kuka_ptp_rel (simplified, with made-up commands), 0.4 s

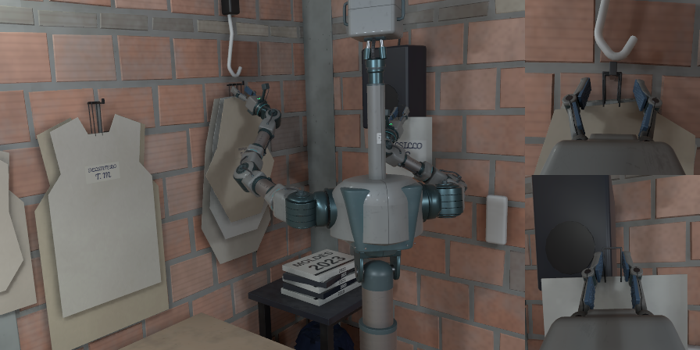R joints 81 30 -52 128 -42 -104 -145, 455 -230 1650, 62 -54 57, -65 -76 0, 31. L joints 99 30 -56 65 -33 -60 -119, 686 388 1767, 60 56 57, 68 -73 -1, 70. Torso joints 559. Base. Camera -1569 441 1775, 98 -6 -17, -7 -100 -5

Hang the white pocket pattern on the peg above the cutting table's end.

R: GRIP(0.0)
L: PTP_REL {A1 -1.57, A2 1.20, A3 0.18, A4 4.76, A5 0.38, A6 -2.93, A7 -1.13}
